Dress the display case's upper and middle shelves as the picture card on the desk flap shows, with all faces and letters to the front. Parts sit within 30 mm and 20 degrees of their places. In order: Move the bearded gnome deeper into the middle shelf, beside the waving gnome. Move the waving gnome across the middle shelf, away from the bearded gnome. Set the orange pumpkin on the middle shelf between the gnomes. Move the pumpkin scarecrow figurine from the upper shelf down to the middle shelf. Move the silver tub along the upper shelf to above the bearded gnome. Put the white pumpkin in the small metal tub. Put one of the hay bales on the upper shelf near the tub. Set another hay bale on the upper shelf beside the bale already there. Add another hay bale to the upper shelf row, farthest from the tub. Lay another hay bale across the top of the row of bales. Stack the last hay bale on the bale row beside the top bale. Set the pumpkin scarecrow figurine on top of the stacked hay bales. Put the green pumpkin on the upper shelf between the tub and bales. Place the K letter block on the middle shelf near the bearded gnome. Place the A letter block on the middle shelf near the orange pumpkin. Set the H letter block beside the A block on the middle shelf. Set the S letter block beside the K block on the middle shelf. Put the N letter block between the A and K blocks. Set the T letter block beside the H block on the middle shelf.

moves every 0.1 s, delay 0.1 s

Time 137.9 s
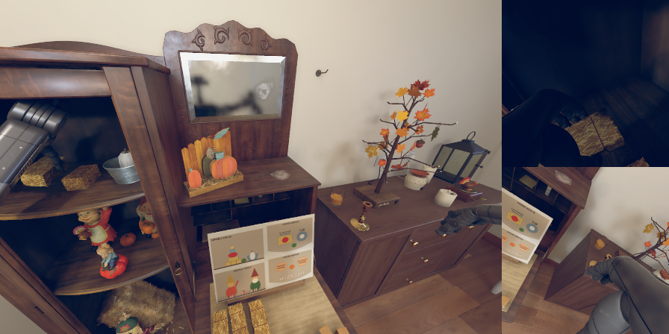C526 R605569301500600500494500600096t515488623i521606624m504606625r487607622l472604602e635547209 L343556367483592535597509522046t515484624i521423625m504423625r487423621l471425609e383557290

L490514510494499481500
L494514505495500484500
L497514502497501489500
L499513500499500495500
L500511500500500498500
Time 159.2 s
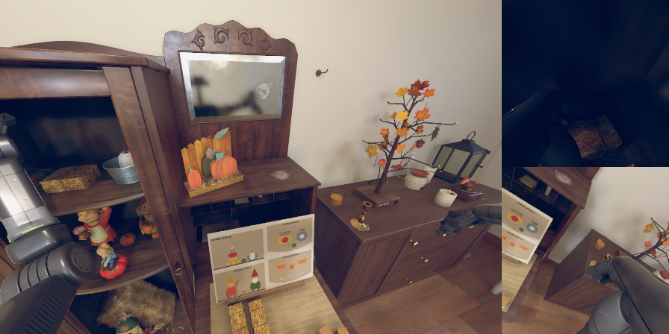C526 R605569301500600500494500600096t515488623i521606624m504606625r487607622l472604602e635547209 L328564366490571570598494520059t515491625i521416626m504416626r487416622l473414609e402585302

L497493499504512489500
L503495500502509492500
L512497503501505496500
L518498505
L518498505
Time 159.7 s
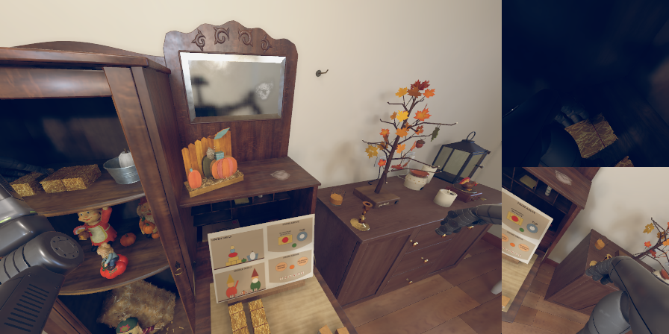C526 R605569301500600500494500600096t515488623i521606624m504606625r487607622l472604602e636547209 L330562366512567573598478504059t515491625i521416626m504416626r487416622l473414609e399577302

L511495501
L501492494
L494489489
L493489486
L496491489
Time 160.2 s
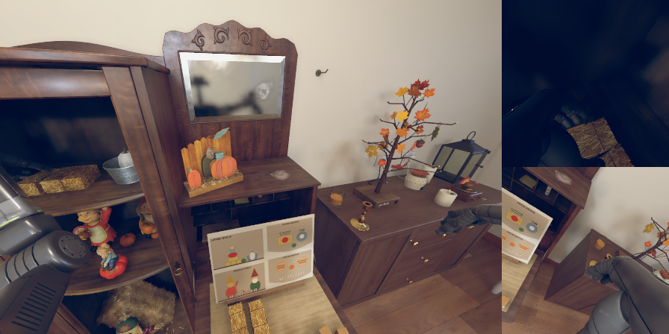C526 R605569301500600500494500600096t515488623i521606624m504606625r487607622l472604602e635547209 L333559364512567573598478504060t515491625i521416626m504416626r487416622l473414609e400577303

hold
hold
hold
hold
hold
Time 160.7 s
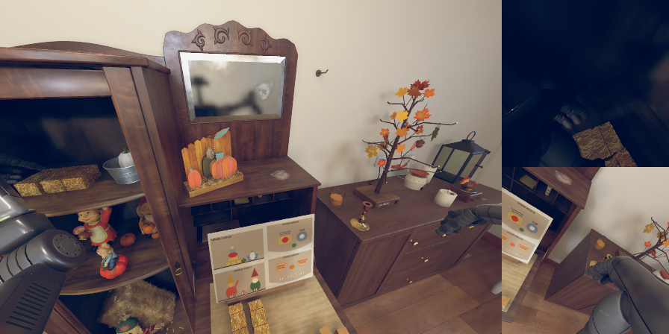C526 R605569301500600500494500600096t515488623i521606624m504606625r487607622l472604602e635547209 L333557362512567573598478503060t515491625i521416626m504416626r487416622l473414609e399577303

hold
L500499499
L501499499
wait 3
L501497497498498504500
L504495493495496508500
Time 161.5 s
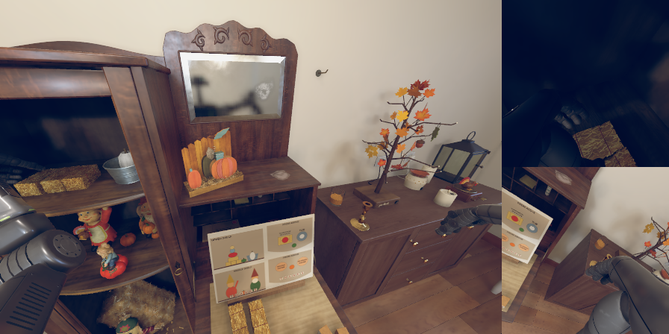C526 R605569301500600500494500600096t515488623i521606624m504606625r487607622l472604602e635547209 L333557362512567573598478503060t515491625i521416626m504416626r487416622l473414609e400577303

L512494488493495513500
L520493485492496516500
L528495481491497518500e505529493
L535497479491498519500e505532490
L542500477491500519500e506536487
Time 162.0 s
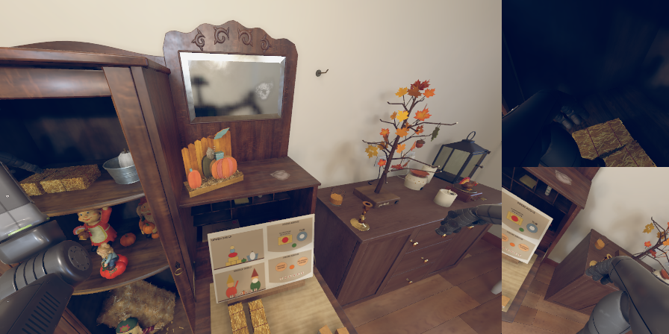C526 R605569301500600500494500600096t515488623i521606624m504606625r487607622l472604602e635547209 L339555356492575565599501511060t516491625i521416626m504416626r488416622l473414609e402585301

L547503476491501519500e507535485
L552506475491503519500e507536482
L554509477492504519500e514536485
L554512479492505519500e529538490
L553515480492505519500e542539493
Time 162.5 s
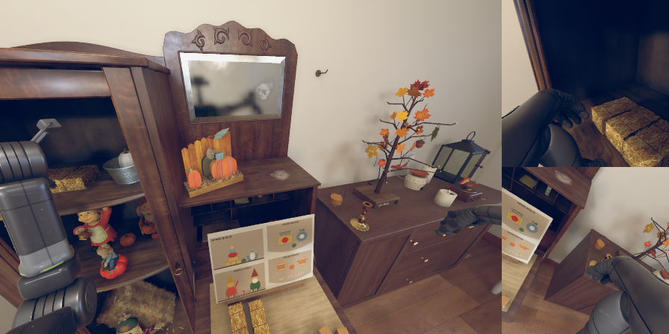C526 R605569301500600500494500600096t515488623i521606624m504606625r487607622l472604602e635547209 L361557344467577555593535507060t516491625i521416626m504416626r488416622l473414609e406603294

L550516483493505518500e546538490
L546519486493505517500e543537483
L543521489493505516500e531534474
L540523491492505516500
L540527493492506517500
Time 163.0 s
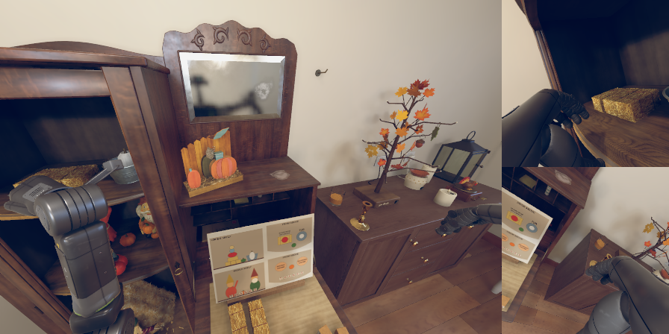C526 R605569301500600500494500600096t515488623i521606624m504606625r487607622l472604602e635547209 L384565335449570550579561494060t516491625i521416626m504416626r488416622l473414609e424621287

L540530495491507517500
L539532497491507516500e500524454
L538532498491508516500e496519455
L536533499490510515500e494515456
L536535499490511514500e493511457
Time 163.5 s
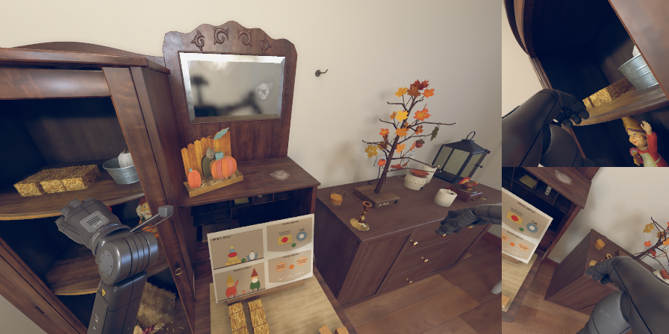C526 R605569301500600500494500600096t515488623i521606624m504606625r487607622l472604602e635547210 L403578333435560547557579477060t516491625i521416626m504416626r488416622l473414609e426634266

L536535499489512513500
L535535500489513513500
L535534500489514512500
L534534499489514511500
L534532498488515510500e489498477
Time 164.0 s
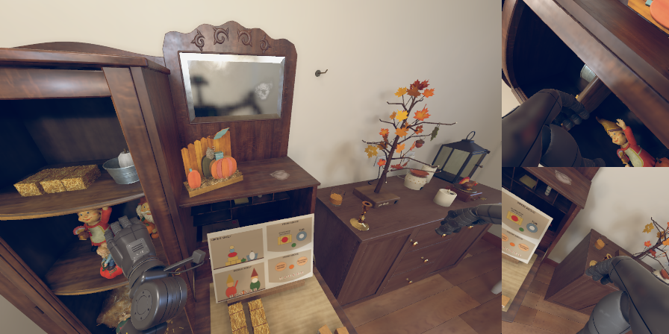C526 R605569302500600500494500600096t515488623i521606624m504606625r487607622l472604602e635547210 L423596332432552552527583451060t516491625i521416626m504416626r488416622l473414609e422638244

L533531498488515509500e488497481
L533530497488516509500e488497484
L533529497489516508500e491497487
L533528497488516508500e492497490
L533528497488516508500e493497492
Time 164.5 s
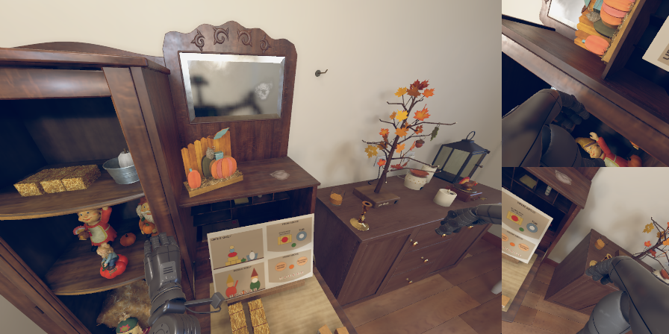C526 R605569302500600500494500600096t515488623i521606624m504606625r487607622l472604602e635547210 L439610330437552558502575434060t516491625i521416626m504416626r488416622l473414609e417637237

L533528496488516508500e494497495
L533527496489516507500
L534527496489516507500
L535527496489516508500
L536527496489517508500
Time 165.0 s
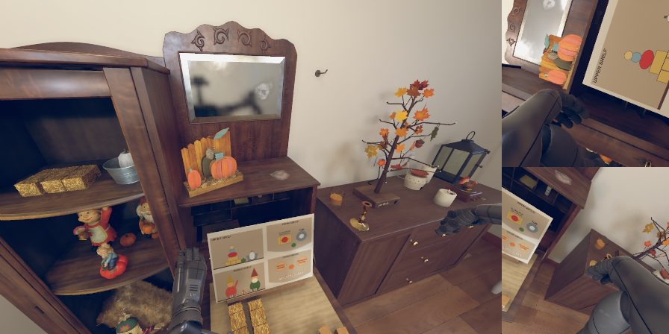C526 R605569302500600500494500600096t515488623i521606624m504606625r487607622l472604602e635547210 L458625328447556563470558424060t516491625i521416626m504416626r488416622l473414609e415636235

L537527497489517508500
L537527497489517508500e503501512
L537527497489516508500e505502514
L538528497489516508500e507502515
L538528497489516508500e509503515
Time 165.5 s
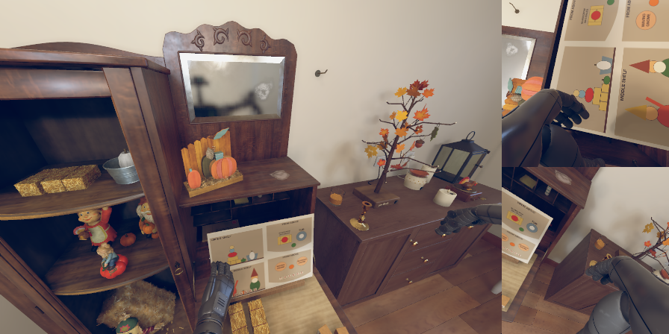C526 R605569302500600500494500600096t515488623i521606624m504606625r487607622l472604602e635547210 L475637326455561566445539427060t516491625i521416626m504416626r488416622l473414609e416636239

L537529497489517509500
L536529497490517509500
L534530497490517509500
L533531497490517509500
L530532497491517509500
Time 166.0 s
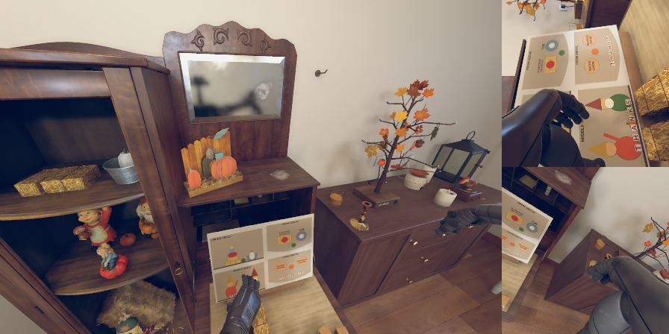C526 R605569302500600500494500600096t515488623i521606624m504606625r487607622l472604602e635547210 L493652324464566566422517440060t516491625i521416626m504416626r488416622l473414609e421638246

L527533497491516510500
L522532497492515510500
L518529497493514508500
L511522499495510506500
L506514500497506503500
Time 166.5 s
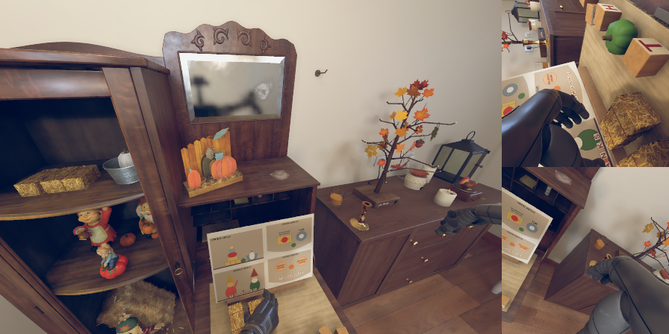C526 R605569302500600500494500600096t515488623i521606624m504606625r487607622l472604602e635547210 L506668322470569566408495462060t516491625i521416626m504416626r488416622l473414609e426637255

L502506500498503501500
hold
hold
hold
hold
hold
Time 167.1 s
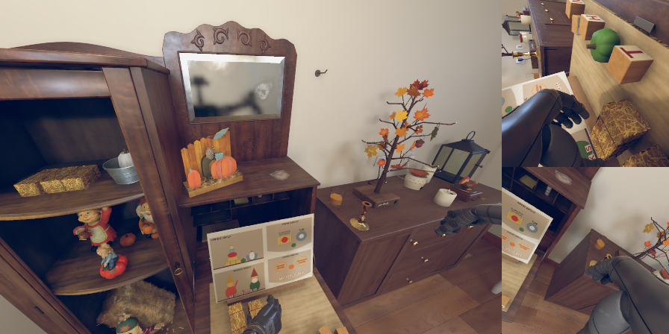C526 R605569302500600500494500600096t515488623i521606624m504606625r487607622l472604602e635547210 L508671322471570565406491468060t516491625i521416626m504416626r488416622l473414609e426637257

hold
L498500502
R499499501
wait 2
L499505501
L499511500
L499513500
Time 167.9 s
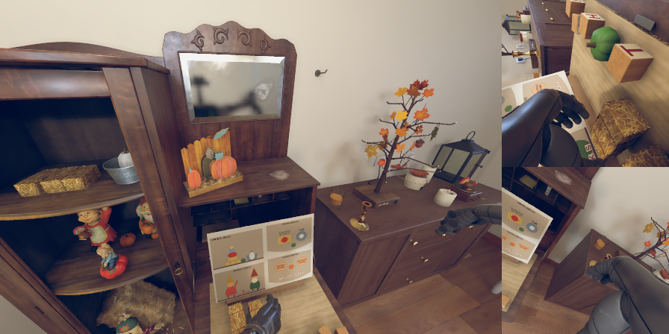C526 R605569301500600500494500600096t515488623i521606624m504606625r487607622l472604602e635547210 L508672322471570565406491468060t516491625i521416626m504416626r488416622l473414609e426637257

L501511500
L503506502
L506502502e507500505
L510500503
L511500504t499499500
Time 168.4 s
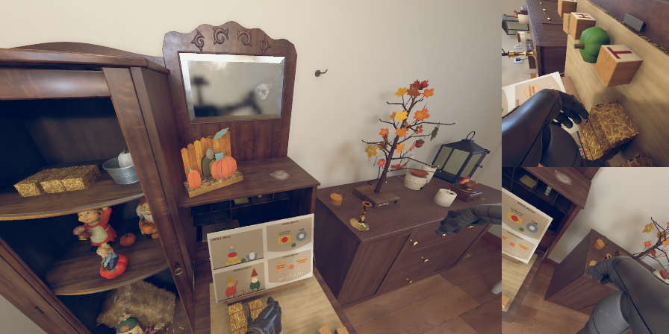C526 R605569302500600500494500600096t515488623i521606624m504606625r487607622l472604602e635547210 L509676322471570565406491468060t515491625i521416626m504416626r488416622l473414609e427637257

L508499503
Lt500499500
L497500498
L494501497
L494503496
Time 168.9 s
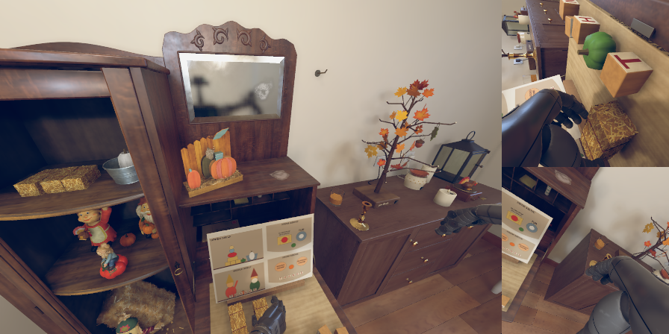C526 R605569301500600500494500600096t515488623i521606624m504606625r487607622l472604602e634547210 L512677323471570565406491468059t515490625i521416626m504416626r488416622l473414609e430638258

L497506498
L499508498
L500508499
hold
hold
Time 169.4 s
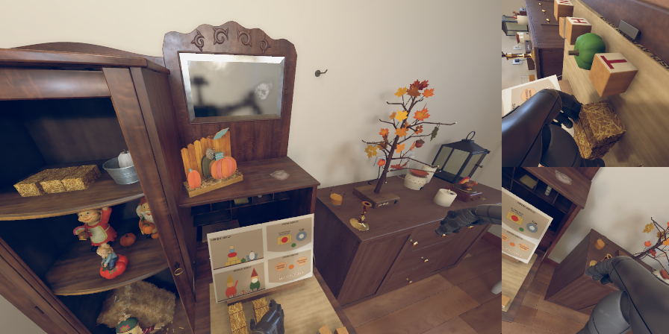C526 R605569302500600500494500600096t515488623i521606624m504606625r487607622l472604602e635547210 L511679321471570565406491468059t515490625i521416626m504416626r488416622l473414609e429638256

hold
Lt500498500i500503500m500503500r500503500l500502500
Lt500492500i500508500m500509500r500508500l500508500
Lt500493500l499506500
Li500502500m500501500r500505500l499505500
Lt500491498i500503499m500501499r500503500l500503500
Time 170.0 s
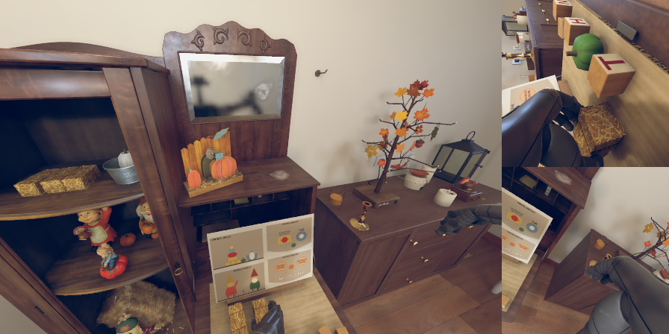C526 R605569301500600500494500600096t515488623i521606624m504606625r487607622l472604602e635547210 L511680321471570565406491468048t515485625i521422626m504422626r488422622l473421609e429638256

Lt501485498i500506499m500502499
Lt501487498m500504499
Lt501487498i500510499m500507499r500504499l500503500
hold
L499492501t500487498r500503500
L499484501t500486498r500501500
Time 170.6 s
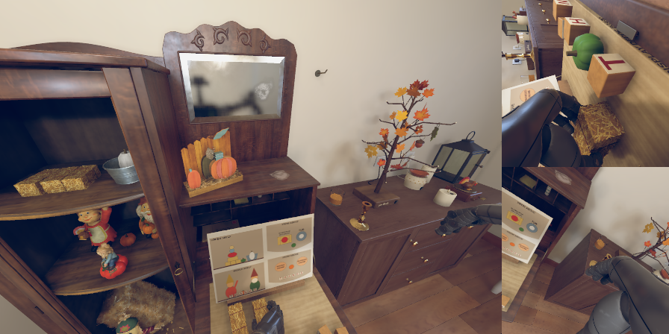C526 R605569302500600500494500600096t515488623i521606624m504606625r487607622l472604602e635547210 L511680321471570565406491468046t516483624i521422625m504422625r487427621l473426609e429638256

L499480501
L499483500
L499489500
hold
hold
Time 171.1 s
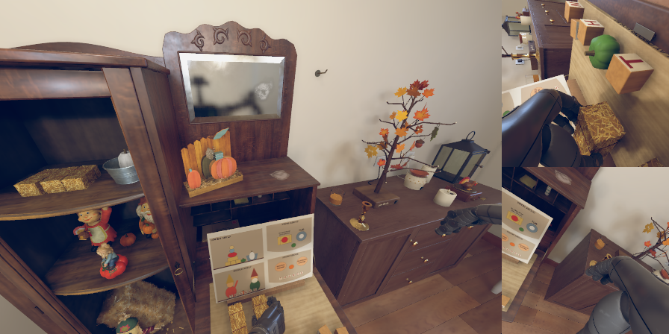C526 R605569302500600500494500600096t515488623i521606624m504606625r487607622l472604602e635547210 L511673321472570565406492468046t516483624i521423625m504423626r487427622l473426609e428637257

hold
L498489501503497501500
L495478501506493502500
L487465500509489502500
L477458500510487503500e502502493
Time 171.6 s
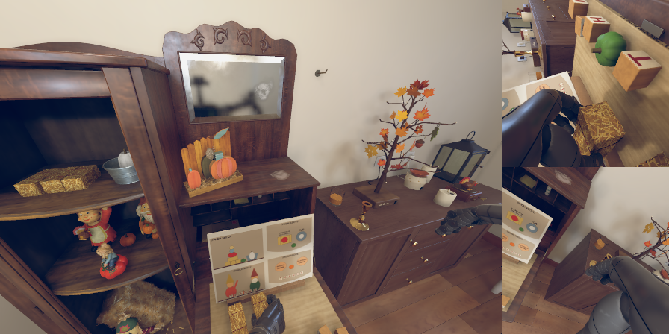C526 R605569301500600500494500600096t515488623i521606624m504606625r487607622l472604602e635547210 L510668321468567567407492464046t516483624i521423625m504423626r487427622l473426609e430638256

L467455501510485504500e497501495
L460456502510485505500
L456458503509485505500
L455459503509485506500
L454460504507485507500
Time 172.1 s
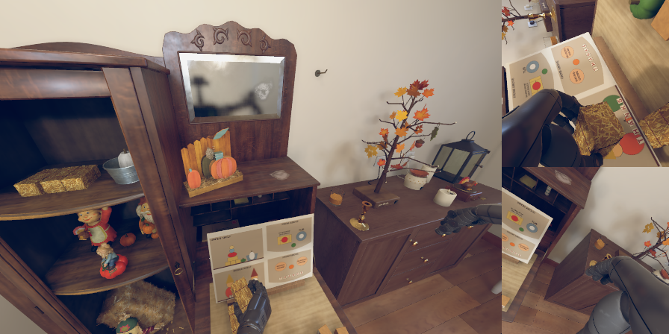C526 R605569302500600500494500600096t515488623i521606624m504606625r487607622l472604602e635547210 L492645322447553566420494440046t516483624i521423625m504423626r487427622l473426609e427638252

L454461505506485507500
L454461507505484508500
L453461508505483509500
L454461509504483508500t499485498e509501505
L454460509503483508500e518505497
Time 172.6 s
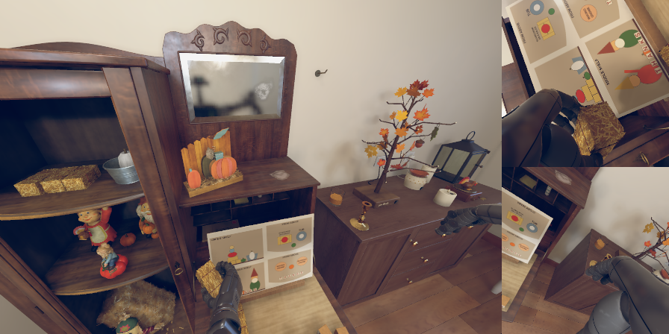C526 R605569302500600500494500600096t515488623i521606624m504606625r487607622l472604602e635547210 L469625324425538554439492421046t515483624i521423625m504423626r487427622l473426609e426637255

L455460508502483507500e519503503
L455459508502483507500
L454458508501483505500
L454458508500484503500
L456457507500486502500e509491532
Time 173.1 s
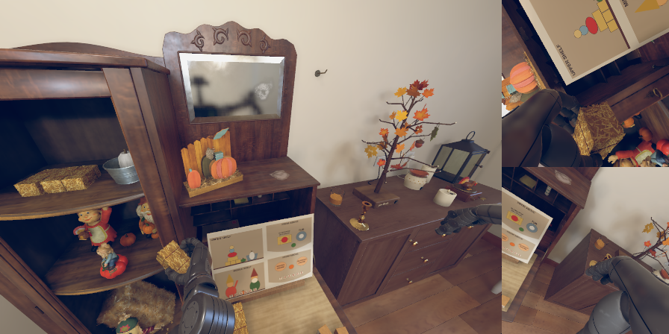C526 R605569302500600500494500600096t515488623i521606624m504606625r487607622l472604602e635547210 L446605326409529531465490407046t514483624i521423625m504423626r487427622l473426609e431636263

L456456505500487501500e514490531
L456456503499488499500
L455455503499488498500
L455455504500489497500e505477542
L455457504500490497500e509476539
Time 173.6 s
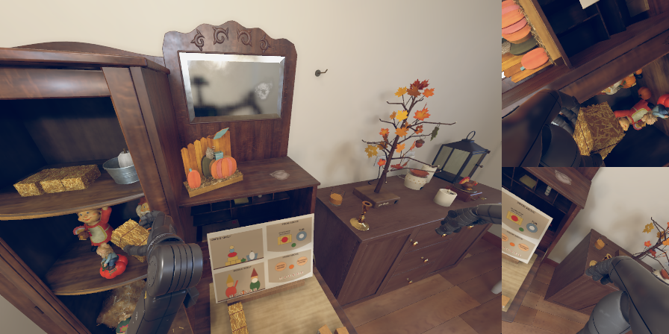C526 R605569301500600500494500600096t515488623i521606624m504606625r487607622l472604602e635547210 L427586327405530512484489402046t514483624i521423625m504423626r487427622l473426609e435631277

L456460505501491496500e509474537
L457462506501491496500e503471536
L455464509502491496500
L452464512502490496500
L449467516502490496500
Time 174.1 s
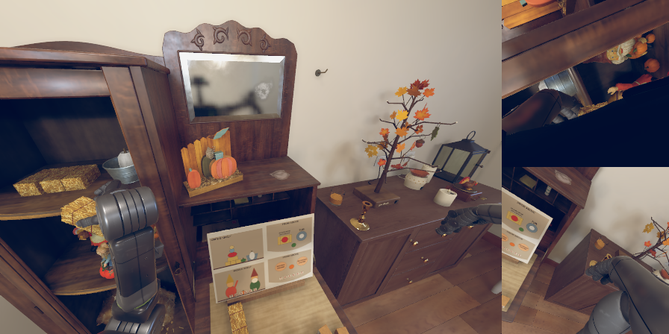C526 R605569301500600500494500600096t515488623i521606624m504606625r487607622l472604602e635547209 L405567329407537497499491400046t514483624i521423625m504423626r487427622l473426609e437617295

L448471520503490496500e489468523
L448476525503490497500e496472519
L448480530503490497500t501485498i499508499r501501500
L449484533503490498500
L449488535503491497500
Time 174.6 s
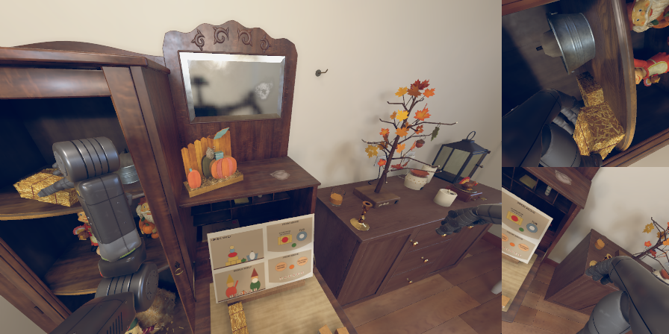C526 R605569301500600500494500600096t515488623i521606624m504606625r487607622l472604602e635547209 L381554339412544483516494402046t515483624i521423625m504422626r487427622l473426609e431601306

L453493534503492497500
L458496532503492495500
L464498529503493494500
L469499526503494492500
L474500523503495487500
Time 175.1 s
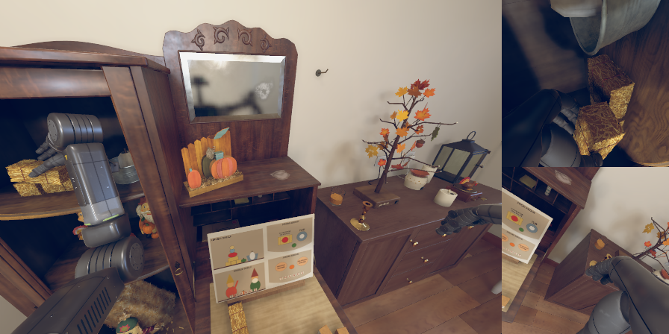C526 R605569301500600500494500600096t515488623i521606624m504606625r487607622l472604602e635547209 L360550354419552471531495405046t515483624i521423625m504422626r488427622l473426609e424587311

L478501518503496484500
L486504511503498485500
L494507505502500490500
L498509501501500495500
L499510500
